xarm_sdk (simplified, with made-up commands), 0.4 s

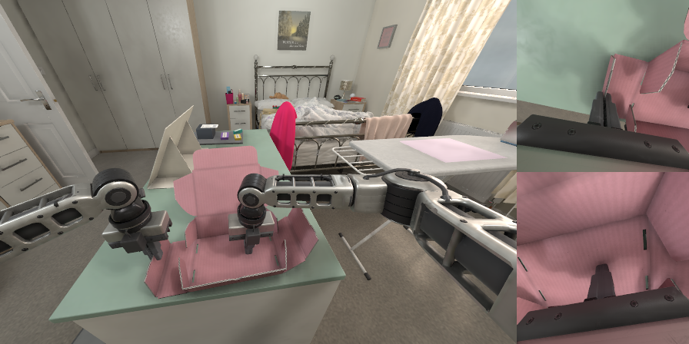R 427 -28 15, 0 8 -100, 5 -100 -8, 0. L 415 204 59, 1 -3 -100, 4 -100 3, 2. Base. Head -8 32. Camera 127 -14 459, 84 -12 -53, -14 -99 0
right.set_servo_cartesian([427.5, -27.7, 14.9, -175.3, -0.4, 2.9])
right.set_gripper_position(0)
left.set_servo_cartesian([414.5, 203.8, 59.0, 178.4, -0.5, 2.5])
left.set_gripper_position(17)
base.move(0.0, 0.0, 0.0)
head.move(-8.0, 32.1)

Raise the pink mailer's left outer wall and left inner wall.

right.set_servo_cartesian([426.7, -26.4, 5.0, -175.1, 0.0, 2.9])
left.set_servo_cartesian([415.8, 182.1, 99.2, 183.9, 0.0, 2.6])
left.set_gripper_position(0)
